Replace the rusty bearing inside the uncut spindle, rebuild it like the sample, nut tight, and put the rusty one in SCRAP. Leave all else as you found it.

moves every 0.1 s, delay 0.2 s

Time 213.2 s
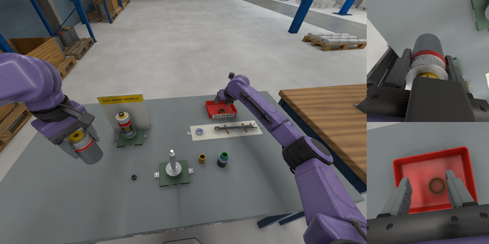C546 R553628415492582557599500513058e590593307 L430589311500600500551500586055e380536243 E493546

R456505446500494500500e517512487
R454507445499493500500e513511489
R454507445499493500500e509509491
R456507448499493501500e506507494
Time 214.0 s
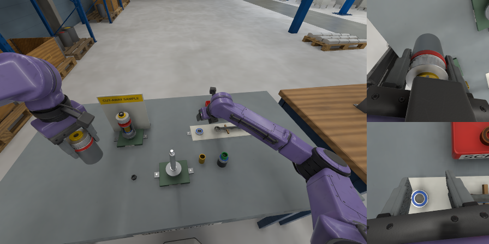C546 R525629381485582556596500527058e600598300 L430589311500600500551500586055e380536243 E493546

hold
hold
R500500499
hold
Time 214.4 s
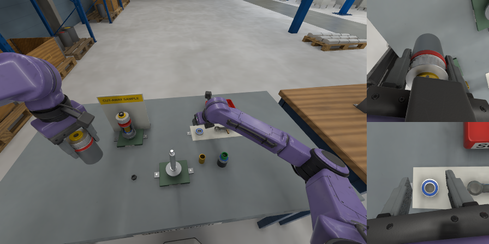C546 R521630376484582555596500529058e599599300 L430589311500600500551500586055e380536243 E493546

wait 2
R500504499501500500497
R500510499
R499521498
R499528498
R500529498e499512495
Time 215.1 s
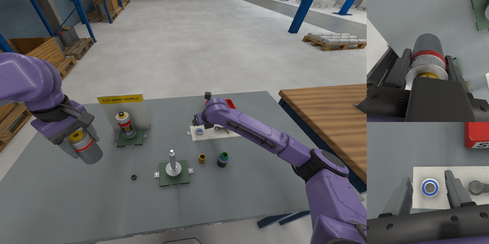C546 R521631376483582555596500529055e599599300 L430589311500600500551500586055e380536243 E493546

R500525498
R500519499
R500515499
R501509499
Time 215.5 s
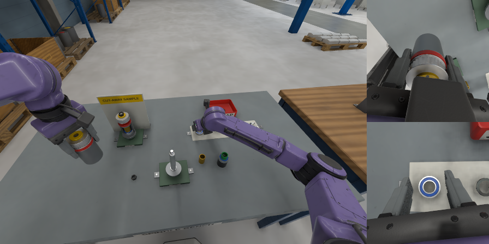C546 R521641376484582555596500529055e599603298 L430589311500600500551500586055e380536243 E493546

hold
hold
hold
R500500500500500500460
